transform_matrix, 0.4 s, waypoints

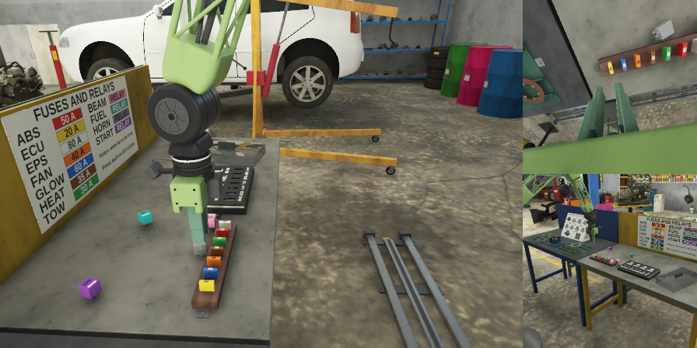R 815 178 147, 0 0 -100, 39 -92 0, 18. Base. Camera 484 572 510, 42 -81 -42, -89 -45 -2
matrix: 0.920 0.391 -0.004 0.815 0.391 -0.920 0.001 0.178 -0.004 -0.003 -1.000 0.147; gripper: 0.018
base: 0.000 0.000 0.000

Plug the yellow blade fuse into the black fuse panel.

matrix: 0.920 0.391 -0.003 0.816 0.391 -0.920 0.001 0.176 -0.003 -0.002 -1.000 0.026
